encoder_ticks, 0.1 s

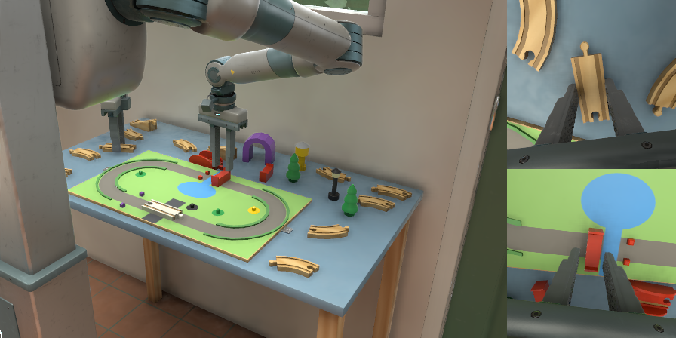R joints 70 19 -106 102 -114 73 -89, 497 -29 64, 0 1 -100, 3 100 1, 34. L joints 74 54 -117 99 70 -53 -8, 509 379 18, 0 0 -100, 88 47 0, 38. Torso joints 867. Base. Camera -573 -768 678, 77 46 -43, 52 -85 2
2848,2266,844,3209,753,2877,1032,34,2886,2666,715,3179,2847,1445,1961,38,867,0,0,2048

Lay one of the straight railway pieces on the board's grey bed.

2856,2294,864,3204,769,2884,1082,62,2901,2669,710,3221,2827,1430,1939,0,867,0,0,2048
